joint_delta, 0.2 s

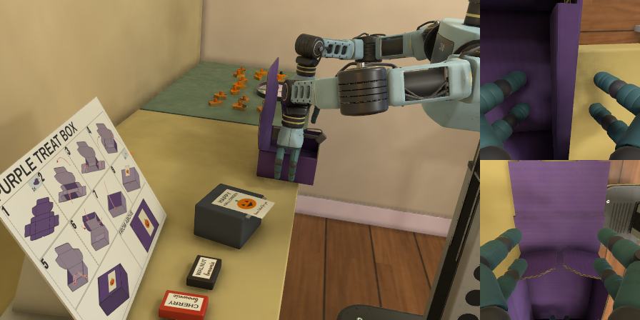R joints 63 48 -68 108 -106 97 56, 453 -190 946, 0 0 -100, -100 1 0, 75, tips 19 -46 131, 19 46 131, -19 46 131, -19 -46 131. L joints 83 29 -103 95 -101 79 158, 460 107 873, 0 9 -100, 1 100 9, 63, tips 19 40 123, 19 -39 123, -19 -40 123, -19 39 123. Torso joints 732. Base. Camera 409 1276 1406, 14 -91 -40, -98 -19 8

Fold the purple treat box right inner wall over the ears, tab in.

R477495484487474470495524t500486500i500515500m500515500r500485500 L488486495484492490502501t500500500i500500500m500500500r500500499
